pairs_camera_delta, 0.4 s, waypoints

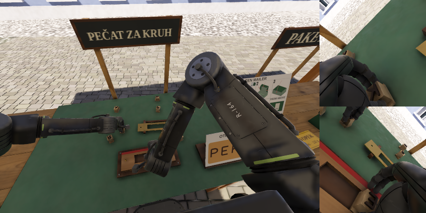R -32 225 553, 2 68 73, -18 -72 67, 40, tips 13 13 104, 20 66 105, 6 66 105, -8 34 54, -18 33 48. L -224 127 680, 0 69 73, 16 72 -68, 23, tips 13 -21 104, 20 -57 105, 5 -57 105, -8 -34 50, -18 -33 45. Base. Camera 609, 0 -69 -73

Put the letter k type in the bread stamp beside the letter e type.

R: position x=+0 y=-31 z=-17 rotation rx=+0.0 ry=+0.7 rz=+0.7 grip=+3 thumb thumb_x=+0 thumb_y=-3 thumb_z=+0 index index_x=+0 index_y=+3 index_z=+0 middle middle_x=+0 middle_y=+3 middle_z=+0 ring ring_x=+0 ring_y=+0 ring_z=+1 little little_x=+0 little_y=+0 little_z=+2 | L: position x=+0 y=+0 z=+0 grip=-14 thumb thumb_x=+2 thumb_y=-17 thumb_z=-5 index index_x=-1 index_y=+9 index_z=-3 middle middle_x=+0 middle_y=+8 middle_z=-3 ring ring_x=-1 ring_y=-1 ring_z=-3 little little_x=+0 little_y=-1 little_z=-1 | base forward=+0 left=+0 turn_left=+0.0
